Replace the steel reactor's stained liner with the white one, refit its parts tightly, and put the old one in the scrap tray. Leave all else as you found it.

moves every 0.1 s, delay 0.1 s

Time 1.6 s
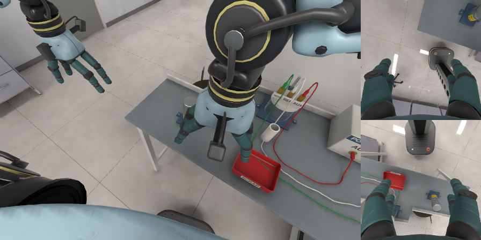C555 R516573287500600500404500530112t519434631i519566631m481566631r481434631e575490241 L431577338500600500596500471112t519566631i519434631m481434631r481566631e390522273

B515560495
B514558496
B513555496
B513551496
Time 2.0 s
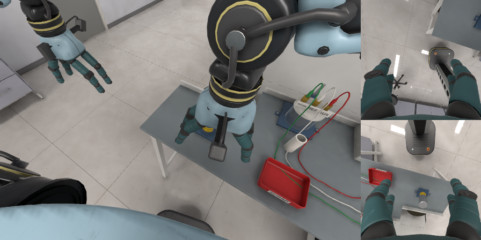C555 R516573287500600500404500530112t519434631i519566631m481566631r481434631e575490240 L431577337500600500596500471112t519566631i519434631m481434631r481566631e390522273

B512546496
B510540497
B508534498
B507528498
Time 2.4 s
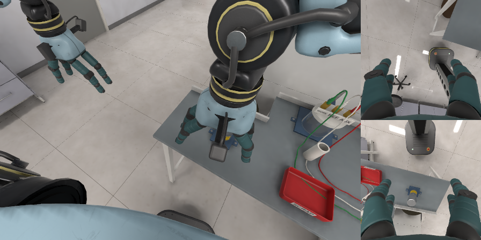C555 R517573287500600500404500530112t519434631i519566631m481566631r481434631e575490240 L432577337500600500596500471112t519566631i519434631m481434631r481566631e390522273

B505521499
B503514499
hold
hold
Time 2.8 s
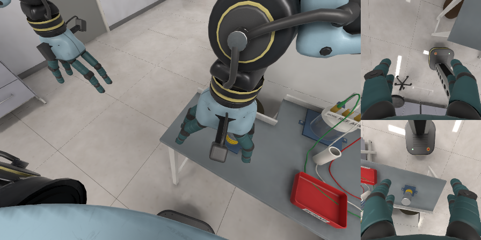C555 R517573287500600500404500530112t519434631i519566631m481566631r481434631e573490241 L432577337500600500596500471112t519566631i519434631m481434631r481566631e389522274

hold
hold
hold
hold
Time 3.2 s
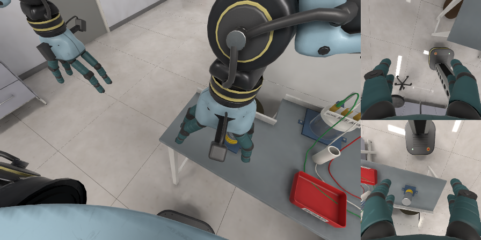C555 R516573287499600500404499530112t519434631i519566631m481566631r481434631e572490242 L431577338500600500596500471112t519566631i519434631m481434631r481566631e387522275

R505504506500502500500t500509500i500491500m500491500r500509500
R514510512500504500500t500512500i500488500m500488500r500512500
R526518523500507500500t500511500i500489500m500489500r500511500
R534525533500510500500t500511499i500490499m500490499r500510499
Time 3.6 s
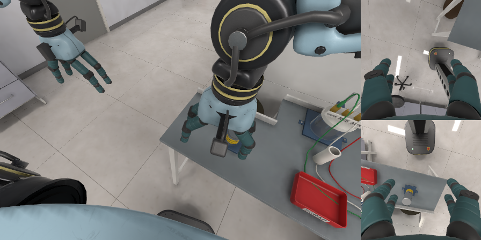C555 R519575291500600500406500533094t519445631i519555632m481555632r481445632e573490244 L431577338500600500596500471112t519566631i519434631m481434631r481566631e388522275

R540530541500512500500t500511500i500489500m500489500r500511500
R542533545501513500500t500511500i500489500m500489500r500511500
R544534546501514499500t500505500i500489500m500489500r500511500
R544534546501514499500t500505500i500496500m500496500r500504500
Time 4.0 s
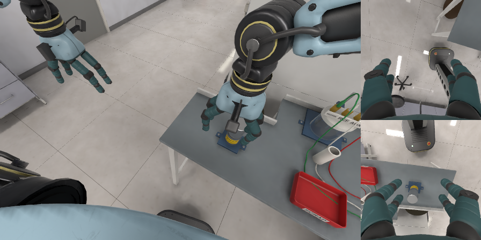C555 R530583302499600499410500543072t519457631i519545631m481545631r481455631e575494249 L431577338500600500596500471112t519566631i519434631m481434631r481566631e387522275

R546534547501514499500t500504500i500496500m500496500r500504500
R545534547501514499500t500506500i500493500m500493500r500507500
R545534546501514499500t500518497i500473495m500473495r500527495
R542534543501514499500t500506499i500491499m500491499r500509499
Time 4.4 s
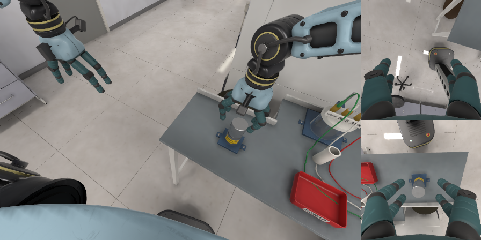C555 R543594317499600499417500556059t519463631i519538631m481538631r481462631e577500258 L431577338500600500596500471112t519566631i519434631m481434631r481566631e387522275

R535536535501513499500t500495500i500506500m500506500r500494500
R527537526501511499500e505529524
R517535516501509499500e505525519
R509529507e504520514
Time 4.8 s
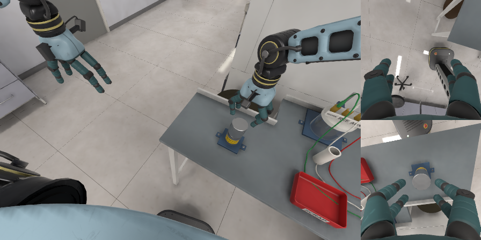C555 R553605328500600499426501567058t519462631i519536631m481536631r481464631e578509267 L431577337500600500596500471112t519566631i519434631m481434631r481566631e387522274

R504519502501504500500
hold
R501504499501501500500
R500501499
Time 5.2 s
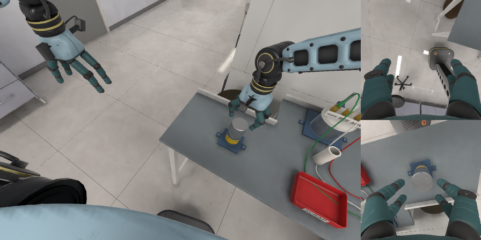C555 R555611329500600499429501570062t519461631i519539631m481539631r481461631e579514270 L431577337500600500596500471112t519566631i519434631m481434631r481566631e387522274

hold
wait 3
R501499498
R502499497
hold
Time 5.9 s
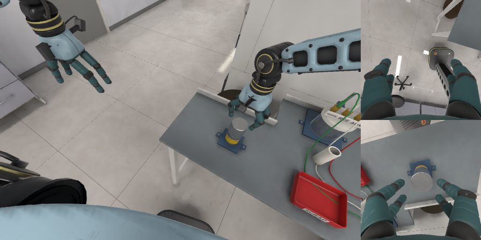C555 R555611330500600500429500570062t519461631i519539631m481539631r481461631e579514270 L431577337500600500596500471112t519566631i519434631m481434631r481566631e387522274

hold
R501499498
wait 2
R500509499t500504500i500494500m500494500r500506500
R500519499t500515498i500478496m500478496r500522496e502513508
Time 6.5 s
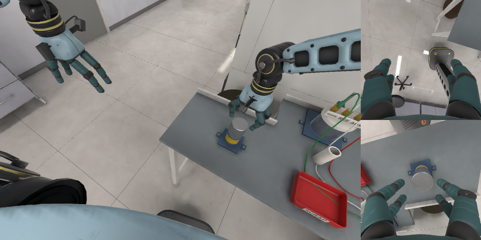C555 R555611329500600500429500570062t519461631i519539631m481539631r481461631e579513270 L431577337500600500596500471112t519566631i519434631m481434631r481566631e387522274

R500530500t500507500i500490499m500490499r500510499e503520512
R500535500t500498500i500504500m500504500r500496500e504524514
R500535500t500493501e502523513
R499531499i500508501m500508501r500492501e501521511
